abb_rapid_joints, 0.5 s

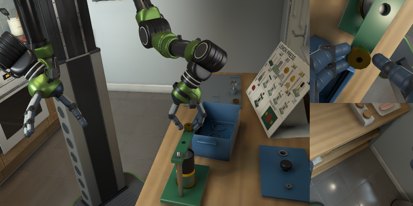R joints 34 -11 135 41 -105 53, 455 -356 333, 67 -24 -71, 1 -95 32, 126, tips 0 -75 146, 12 74 147, -12 74 147. L joints -17 31 65 39 -110 75, 583 0 203, 0 -1 -100, -65 -76 1, 28, tips 0 23 145, 12 -22 147, -12 -22 146. Torso joints 828. Base. Camera 1101 -580 707, -67 58 -47, 69 72 -9
T_ROB_R: MoveAbsJ [33.6,-11.3,135.3,41.3,-105.3,52.6], vmax, fine, tool0;
T_ROB_R: g_MoveTo 126.1;
T_ROB_R: Set_thumb [0.0,-74.9,145.6];
T_ROB_R: Set_index [11.5,73.7,146.7];
T_ROB_R: Set_middle [-11.5,73.7,146.7];
T_ROB_L: MoveAbsJ [-16.7,31.2,64.9,39.2,-109.7,74.9], vmax, fine, tool0;
T_ROB_L: g_MoveTo 28.2;
T_ROB_L: Set_thumb [0.0,23.1,144.8];
T_ROB_L: Set_index [11.5,-22.4,146.5];
T_ROB_L: Set_middle [-11.5,-22.0,146.5];
Set_torso [827.5];
Set_base [0.0,0.0,0.0];

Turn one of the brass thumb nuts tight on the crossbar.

T_ROB_R: MoveAbsJ [33.7,-11.3,135.3,41.4,-105.3,52.6], vmax, fine, tool0;
T_ROB_R: Set_index [11.5,73.6,146.8];
T_ROB_R: Set_middle [-11.5,73.6,146.8];
T_ROB_L: MoveAbsJ [-16.8,21.5,80.3,36.5,-84.6,115.2], vmax, fine, tool0;
T_ROB_L: g_MoveTo 29.9;
T_ROB_L: Set_thumb [0.0,24.2,144.8];
T_ROB_L: Set_index [11.5,-22.6,146.5];
T_ROB_L: Set_middle [-11.5,-23.0,146.4];
Set_base [-0.1,0.0,0.0];
